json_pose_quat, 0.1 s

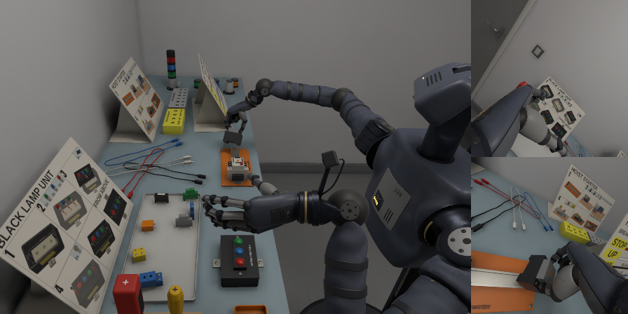R 485 -603 105, 3 9 -100, 94 -34 0, 23, tips 15 21 124, 15 74 125, 7 45 63, -10 41 57, -22 41 51. L 533 112 348, 63 -76 -17, -76 -64 4, 96, tips 15 12 123, 21 -106 124, 4 -106 125, -13 -107 122, -28 -104 102. Base. Camera 566 624 753, -6 -84 -54, -100 4 5
{"right": {"position": [0.485, -0.603, 0.105], "rotation": [0.027, -0.817, -0.574, -0.038], "gripper": 0.023, "thumb": [0.015, 0.021, 0.124], "index": [0.015, 0.074, 0.125], "middle": [0.007, 0.045, 0.063], "ring": [-0.010, 0.041, 0.057], "little": [-0.022, 0.041, 0.051]}, "left": {"position": [0.533, 0.112, 0.348], "rotation": [0.286, 0.699, -0.310, 0.578], "gripper": 0.096, "thumb": [0.015, 0.012, 0.123], "index": [0.021, -0.106, 0.124], "middle": [0.004, -0.106, 0.125], "ring": [-0.013, -0.107, 0.122], "little": [-0.028, -0.104, 0.102]}, "base": [0.000, 0.000, 0.000]}

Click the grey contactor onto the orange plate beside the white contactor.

{"right": {"position": [0.486, -0.569, 0.114], "rotation": [-0.018, -0.797, -0.603, 0.023], "gripper": 0.008, "thumb": [0.020, 0.062, 0.107], "index": [0.022, 0.031, 0.107], "ring": [-0.011, 0.042, 0.057], "little": [-0.022, 0.042, 0.050]}, "left": {"position": [0.532, 0.112, 0.349]}}
